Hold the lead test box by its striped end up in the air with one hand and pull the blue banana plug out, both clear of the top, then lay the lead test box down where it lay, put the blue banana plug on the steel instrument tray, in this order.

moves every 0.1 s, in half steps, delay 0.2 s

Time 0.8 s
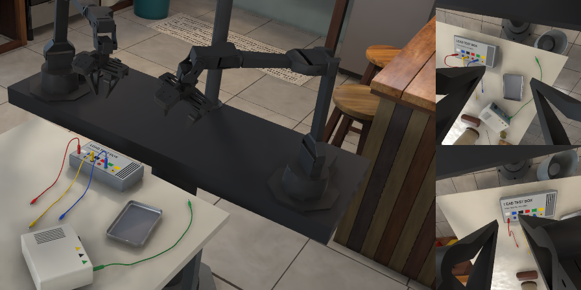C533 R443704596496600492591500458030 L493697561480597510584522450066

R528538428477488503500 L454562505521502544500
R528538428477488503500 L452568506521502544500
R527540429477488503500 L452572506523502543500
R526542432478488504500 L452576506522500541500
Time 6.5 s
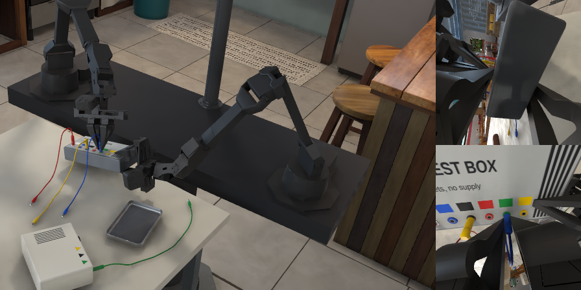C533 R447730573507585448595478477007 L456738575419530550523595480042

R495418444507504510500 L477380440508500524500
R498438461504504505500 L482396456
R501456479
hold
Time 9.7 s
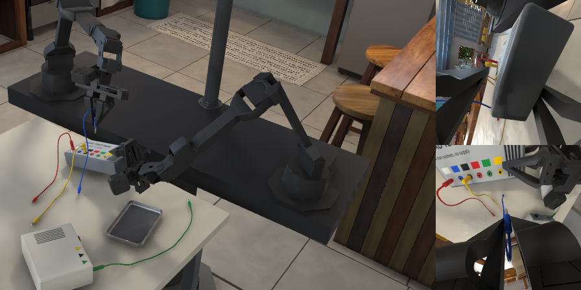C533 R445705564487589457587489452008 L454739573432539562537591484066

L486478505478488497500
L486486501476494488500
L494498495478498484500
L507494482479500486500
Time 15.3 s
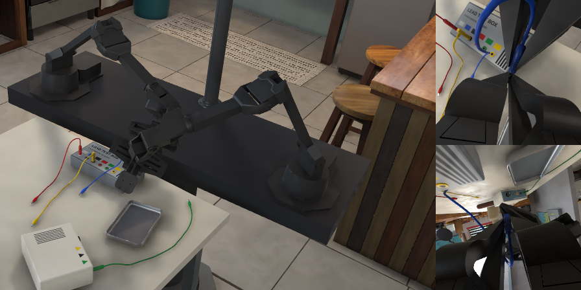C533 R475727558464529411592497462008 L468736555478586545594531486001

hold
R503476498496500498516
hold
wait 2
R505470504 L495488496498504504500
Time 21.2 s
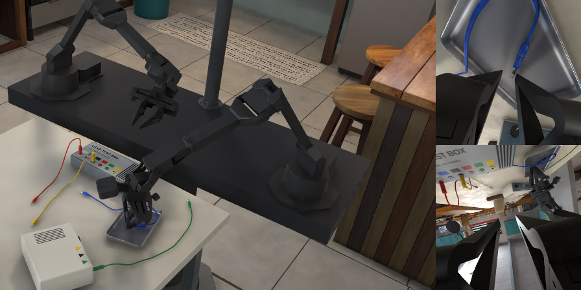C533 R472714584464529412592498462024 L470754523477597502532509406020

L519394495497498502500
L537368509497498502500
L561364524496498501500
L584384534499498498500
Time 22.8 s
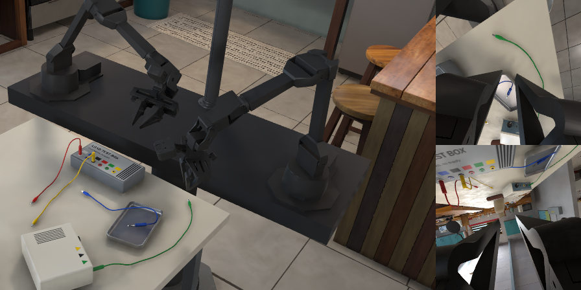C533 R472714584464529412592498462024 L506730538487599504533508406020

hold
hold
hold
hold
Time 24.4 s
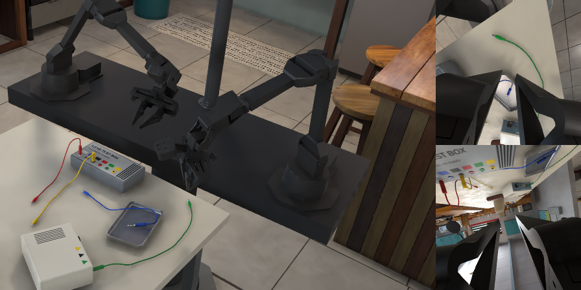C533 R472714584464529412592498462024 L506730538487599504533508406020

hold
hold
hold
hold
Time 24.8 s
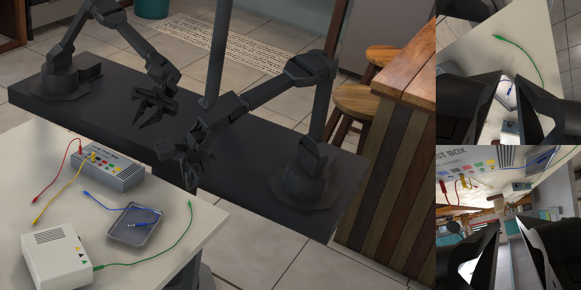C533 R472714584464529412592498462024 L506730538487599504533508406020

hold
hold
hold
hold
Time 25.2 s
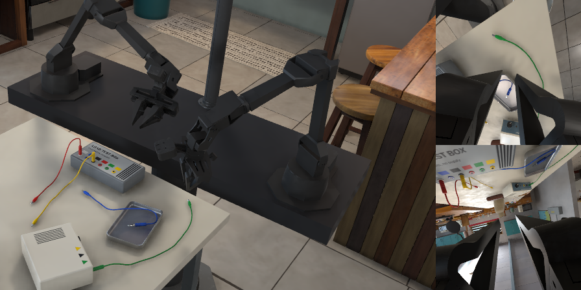C533 R472714584464529412592498462024 L506730538487599504533508406020

hold
hold
hold
hold
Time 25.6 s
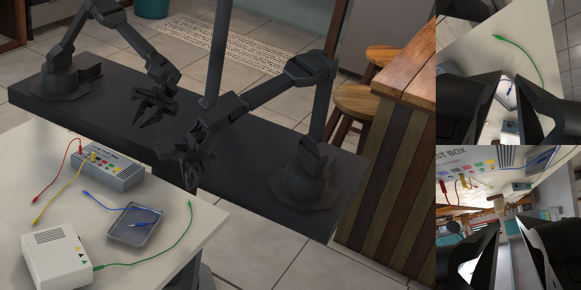C533 R472714584464529412592498462024 L506730538487599504533508406020

hold
hold
hold
hold
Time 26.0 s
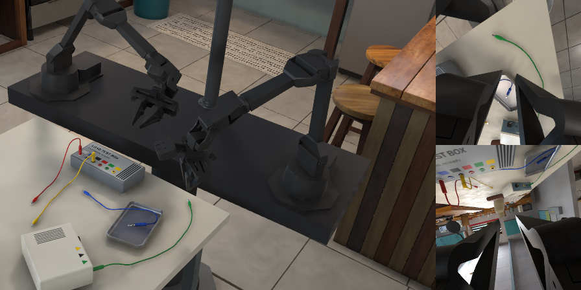C533 R472714584464529412592498462024 L506730538487599504533508406020

hold
hold
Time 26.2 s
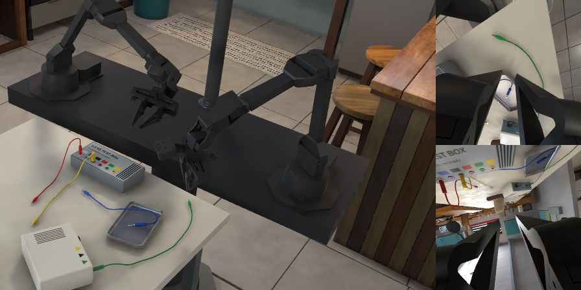C533 R472714584464529412592498462024 L506730538487599504533508406020

hold
hold
hold
hold
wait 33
done
